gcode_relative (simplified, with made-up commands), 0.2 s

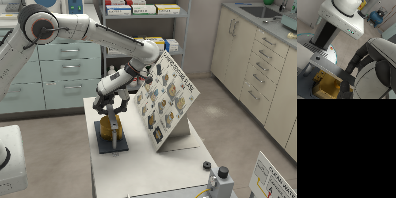R 533 79 114, -4 2 -100, -99 16 4, 9, tips 24 44 155, 25 86 156, 9 64 90, -14 60 80, -31 60 72. Base. Camera 225 -909 824, 37 77 -52, 91 -40 6

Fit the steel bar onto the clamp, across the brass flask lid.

G91 G1 X-0.4 Y-0.6 Z-11.0 A0.0 B0.0 C0.0 S0.0
